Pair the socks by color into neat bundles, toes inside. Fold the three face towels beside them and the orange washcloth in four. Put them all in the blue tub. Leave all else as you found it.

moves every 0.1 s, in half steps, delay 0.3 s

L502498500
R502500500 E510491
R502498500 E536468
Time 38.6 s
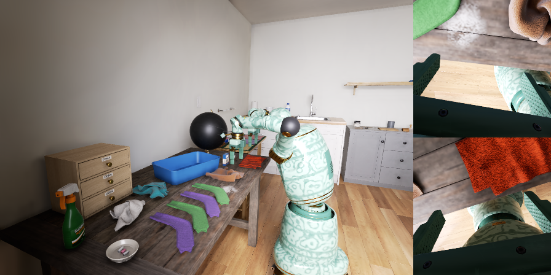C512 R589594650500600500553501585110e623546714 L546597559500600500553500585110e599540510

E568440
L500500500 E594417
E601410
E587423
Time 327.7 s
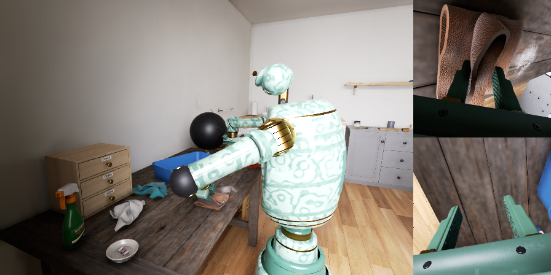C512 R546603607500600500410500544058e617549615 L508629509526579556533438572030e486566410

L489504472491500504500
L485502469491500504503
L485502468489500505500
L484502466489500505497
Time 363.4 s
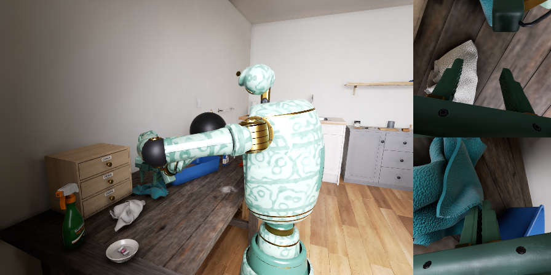C512 R435619551439561551461421547003e522565566 L434606502488597523597517481052e464547422

R519474498478518506500
R521474497475520508500
R525474497473522508500
R530474497473522508500
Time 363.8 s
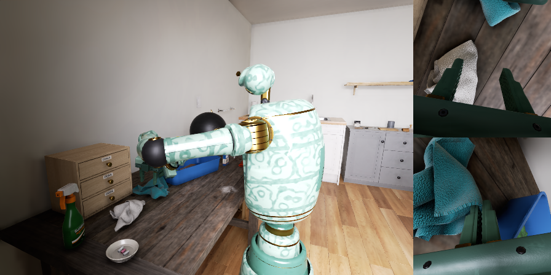C512 R438613550442565548471428563003e523563571 L434606502488597523597517481052e464547422

R532474498474520510500
R531476496474520510500
R534480497473522508500
R536482496471522509500e514504524
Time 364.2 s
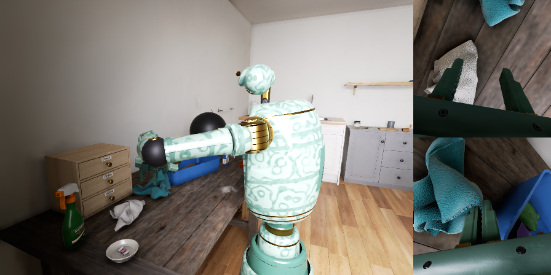C512 R444607550444571543487441580003e526563577 L434606502488597523597517481052e464547422

R538486495471522509500
R538490495473520508500
R539498497473520504500
R541500498472520502500
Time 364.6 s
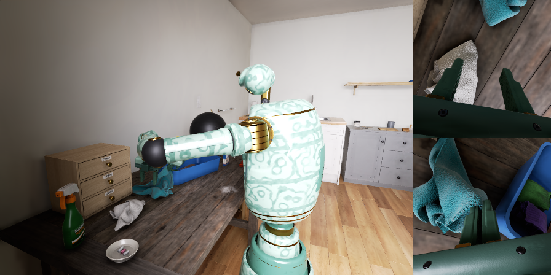C512 R452603549445575537505459591003e530565583 L434606502488597523597517481052e464547422

R543500497472520502500
R545500496474520501500
R545500496474520501500
R547500497474520501500
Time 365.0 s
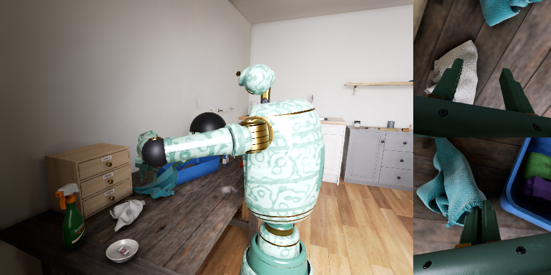C512 R461602548447580528520479596003e535569588 L434606502488597523597517481052e464547422

R550500498471520500500
R550500498471520500500
R552502497473520499500
R550500498476520500500
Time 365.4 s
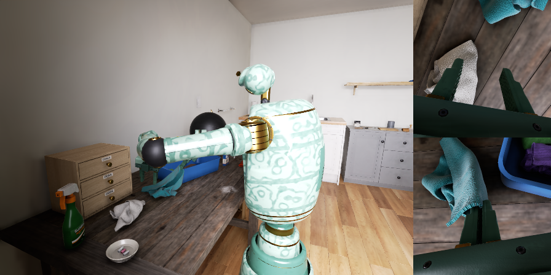C512 R471602548450584519534499594003e541572593 L434606502488597523597517481052e464547422

R530500499485512501500
hold
hold
hold
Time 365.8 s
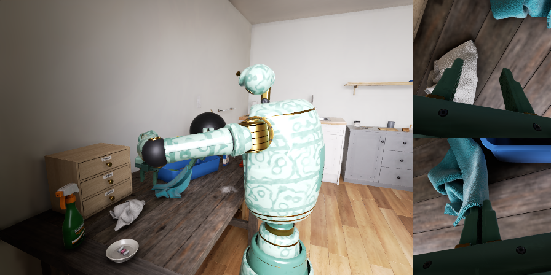C512 R481602547451586511546515588003e547574598 L434606502488597523597517481052e464547422

hold
hold
hold
hold
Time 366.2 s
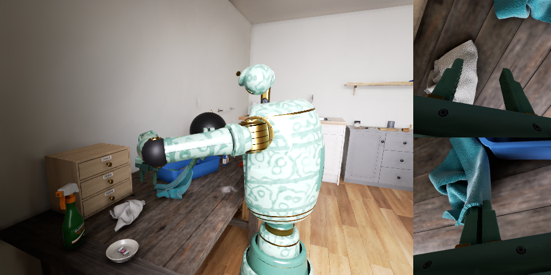C512 R480603547451587511546515588003e547574598 L434606502488597523597517481052e464547422

hold
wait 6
L523504502500498496497
L544510508500496491500
L551514509502494490500
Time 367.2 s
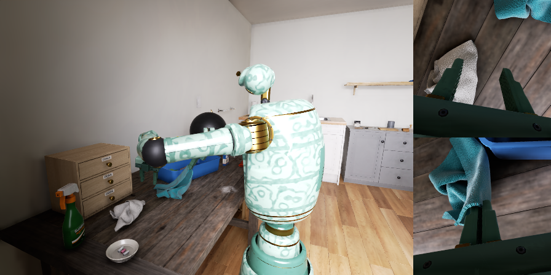C512 R480603547451587511546515588003e547574598 L434606502488597523597517481052e464547422

L553514508502494490500
L553514508502494490500
L553514508502494490500
L551514509500494491500
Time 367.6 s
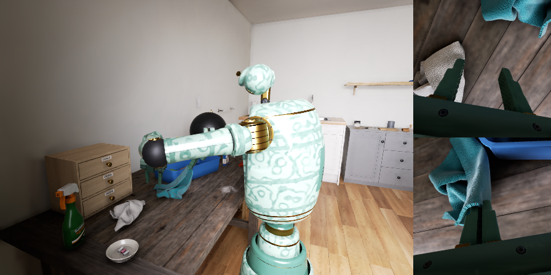C512 R480603547451587511546515588003e547574598 L443608504493597523598511485049e464548421

L551514509500494491497
L551514509501494488497
L553512508501494488500
L553512508502494490500
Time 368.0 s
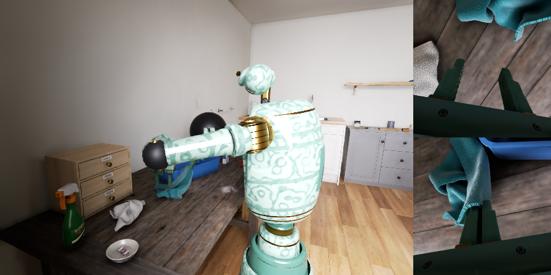C512 R480603547451587511546515588003e547574598 L454612506498597524599505490049e465550422

L548512508502494490500e500502504
L529508504
L510502502
R502500499
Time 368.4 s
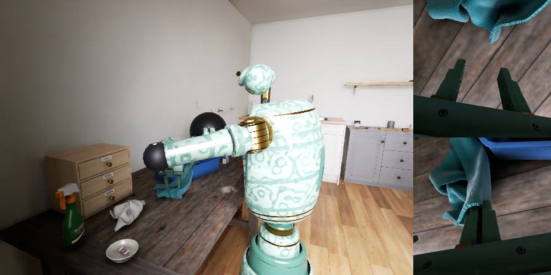C512 R480603547451587511546515588003e547574598 L465615508504597525600497495046e465551423

hold
hold
L500514522501498502500
L500530547499496503500
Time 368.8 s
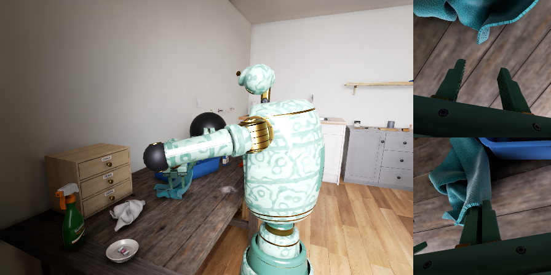C512 R480603547451587511546515588003e547574598 L468616508506597525600495495046e465551423

L503536552499496503500
L502532546499496503500
L500530533500496504500
L500532524500496504500
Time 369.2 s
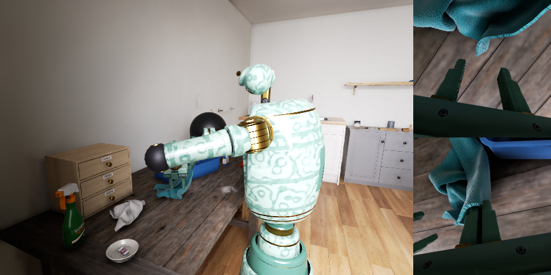C512 R480603547451587511546515588003e547574598 L467621516504597525600497497046e464555431

L501530517
L502528513
L501528506
L502526504
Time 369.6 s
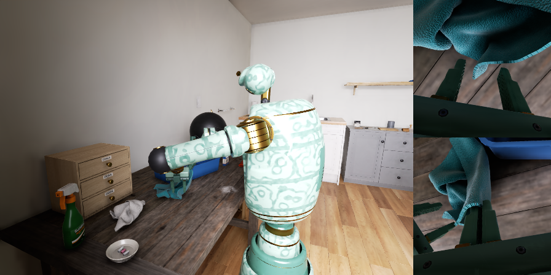C512 R480603547451587511546515588003e547574598 L467628522501597524600499500046e465559438

L502524504
L501522502
L500514500
L502504499
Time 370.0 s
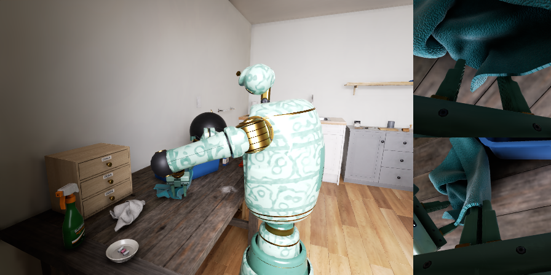C512 R480603547451587511546515588003e547574598 L468634523501597524600499500046e466562440

hold
hold
hold
L500498500500500500496
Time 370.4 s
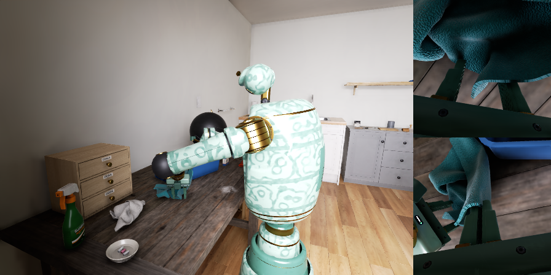C512 R481603547451587511546515588003e548574598 L468636523501597524600499500046e467564440

hold
L500500500500500500497
hold
hold
L502498499500500500496
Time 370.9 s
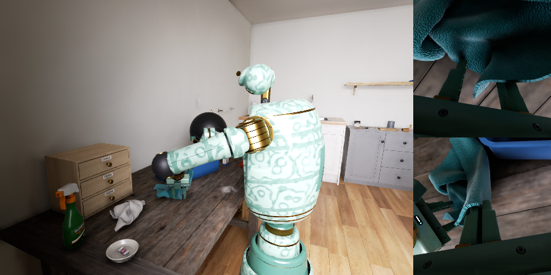C512 R480603547451587511546515588003e548574598 L467636523501597524600499500039e467564440

hold
L500498500500500500496
hold
hold
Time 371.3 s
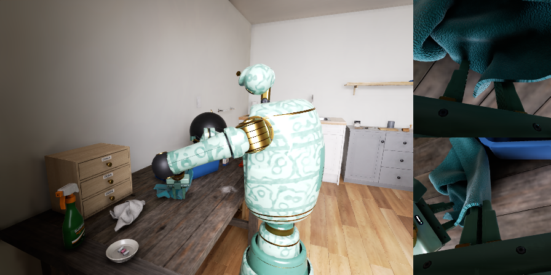C512 R480603547451587511546515588003e548574598 L468636523501597524600499500035e467564440

hold
L502500499500500500496
hold
L502500499500500500496
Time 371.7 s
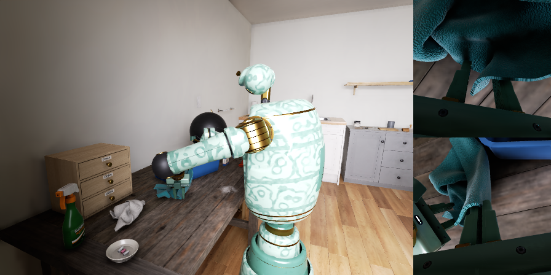C512 R480603547451587511546515588003e548574598 L467636523501597524600499500031e467563440

hold
L500498500500500500496
hold
L500498500500500500496
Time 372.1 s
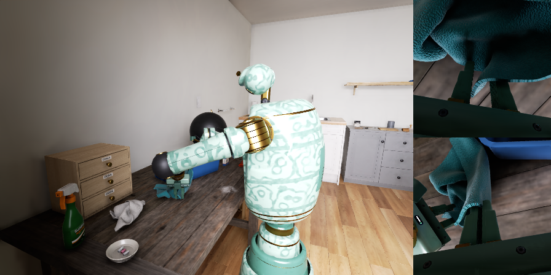C512 R480603547451587511546515588003e548574598 L468636523501597524600499500023e467564440

hold
L502500499500500500496
hold
L502500499500500500497
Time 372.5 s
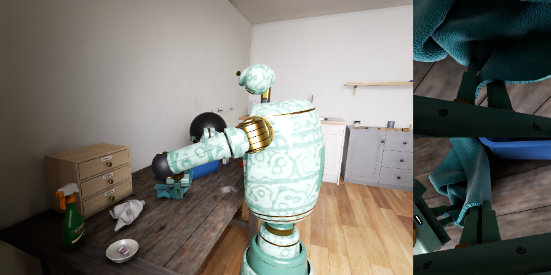C512 R480603547451587511546515588003e548574598 L467636523501597524600499500015e467563440

hold
L500498500500500500497
hold
hold
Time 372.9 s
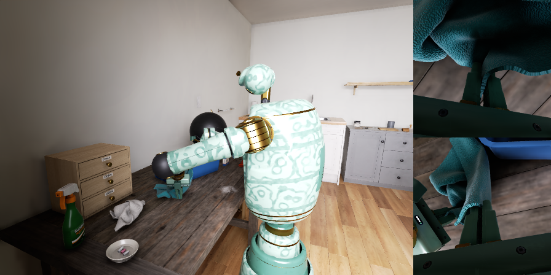C512 R481603547451587511546515588003e548574598 L468636523501597524600499500006e467564440

hold
hold
L502500499500500500505
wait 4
R502492504494514501500 L499488498499506507500
R503486507488526499500 L500476496499512512500
R503482507486528498500 L501468493500514513500
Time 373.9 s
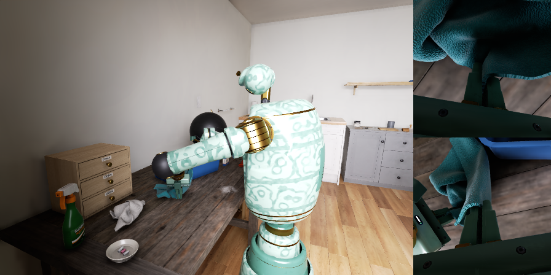C512 R480603547451587511546515588003e548574598 L468636523501597524600499500003e467564440

R503482507487528500500 L499466494500514513500
R504480509488530499500 L499462494500514513500
R504478509488530499500 L500458496498516514500
R504476509488530499500 L498456496498516514500
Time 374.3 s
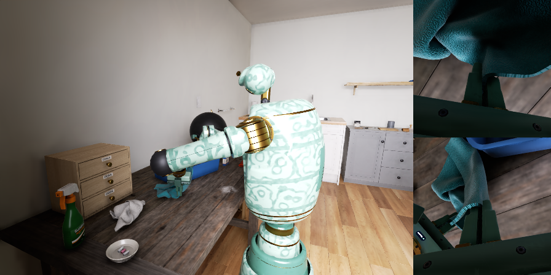C512 R481599549454588512562523575003e546571599 L467630522495597524599508490003e465560439

R505474511486528498500 L498454496499514512500
R505474511487526500500 L498448496497514512500
R506472513487524502500 L498442496495512513500
R505468515487524502500 L498436496495512513500
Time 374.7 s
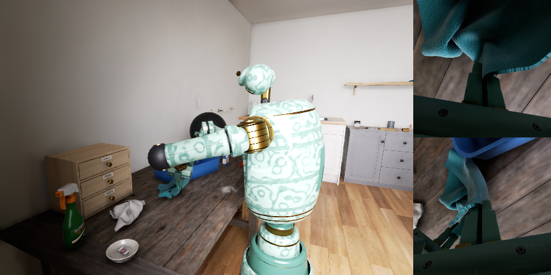C512 R482594551458590513577528557003e545566600 L467620521488596524596518479003e464554438

R506466517486524502500 L498430496494512512500
R506464517486524502500 L498428496493512512500
R507462514487522502500e506440526 L498428496493512514500
R505464511487522502500e508374536 L496430497495512513500
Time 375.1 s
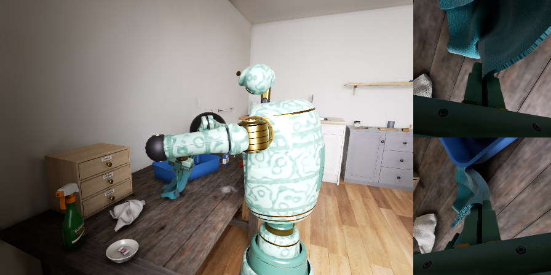C512 R483588554459590511586534539003e546561604 L466606520481595523592526470003e462545438

R502464510487522502500e517324532 L496432497494510512500
R502462513487520502500e524332513 L498434496496506506500
R502460513488518499500e526364499 L499438498499504503500
R500462509488518499500e523392487 L497440499e502480499
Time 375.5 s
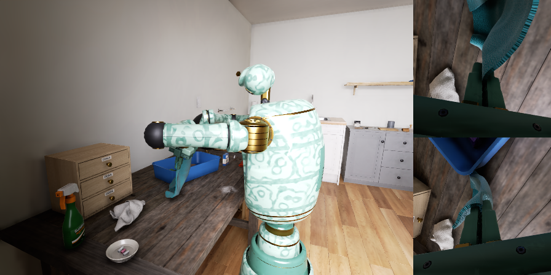C512 R484580556459591510590539521003e548536610 L465591520474594521586533461003e462534439

R499460507490518498500e520412482 L495440498e506462499
R500460504491518500500e520428482 L496444497e509450496
R500460504491518500500e520438482 L497442499e510458498
R500462504491516500500e517446481 L496446500
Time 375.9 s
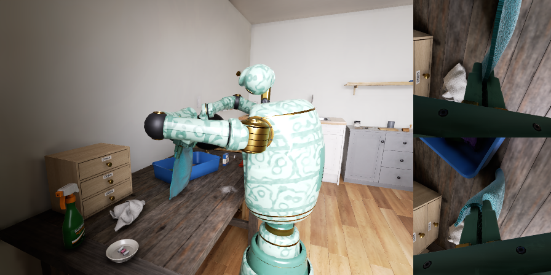C512 R484572558460591507592539505003e553512608 L465578520473594521585533459003e463526438

R497462504491516500500e516454482 L494448501
R499476503493510499500e510472489 L496466500
R501492502e505490497
R500498500e500500500 L500498500
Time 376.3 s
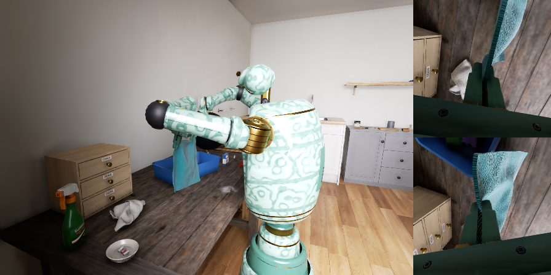C512 R483564559461592505591539490003e557499604 L464566520473594521585533460003e464518438

hold
hold
hold
hold
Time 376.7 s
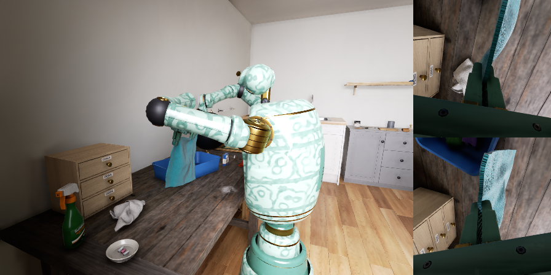C512 R483563559461592504591539489003e557498604 L464564520473594521585533460003e465517438

hold
hold
hold
hold
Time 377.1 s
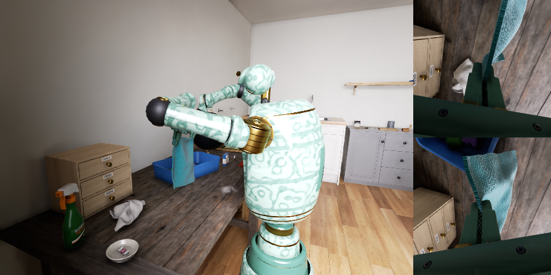C512 R483563559461592504591539489003e557498604 L464564520473594521585533460003e465517438

hold
hold
hold
hold
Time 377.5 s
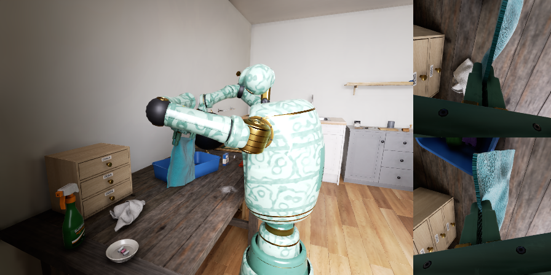C512 R483563559461592504591539489003e557498604 L464564520473594521585533460003e465517438

hold
B496504500
B487511500
B477519500
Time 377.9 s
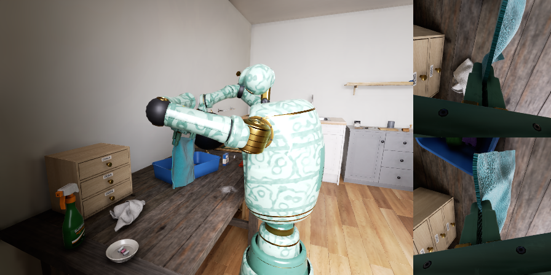C512 R483563559461592504591539489003e557498604 L464564520473594521585533460003e465517438

B470524500
B468525500
B472523500
R500502504 B479518500
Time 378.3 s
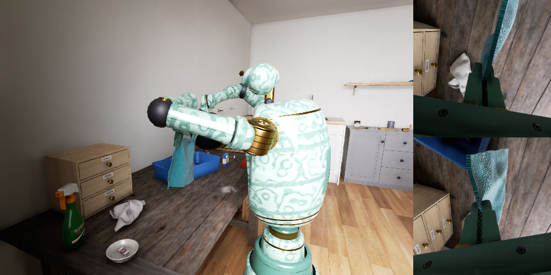C512 R488563548461592504591539489003e562498593 L468564509473594521585533460003e470517427

B488509500
hold
hold
hold
